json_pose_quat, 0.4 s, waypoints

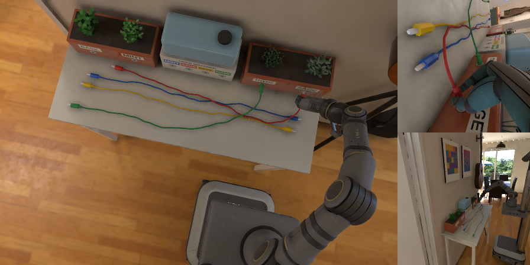R 580 -54 49, 50 1 -87, -3 100 0, 4, tips 14 27 104, 13 50 105, 6 37 54. Base. Camera 235 266 1138, 14 1 -99, 21 -98 2
{"arm": {"position": [0.580, -0.054, 0.049], "rotation": [0.259, -0.017, 0.966, 0.003], "gripper": 0.004, "thumb": [0.014, 0.027, 0.104], "index": [0.013, 0.050, 0.105], "middle": [0.006, 0.037, 0.054]}, "base": [0.000, 0.000, 0.000]}

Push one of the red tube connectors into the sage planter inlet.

{"arm": {"position": [0.585, -0.056, 0.050], "rotation": [0.254, -0.021, 0.967, 0.007], "gripper": 0.000, "thumb": [0.015, 0.055, 0.092], "index": [0.018, 0.024, 0.092], "middle": [0.006, 0.037, 0.053]}}
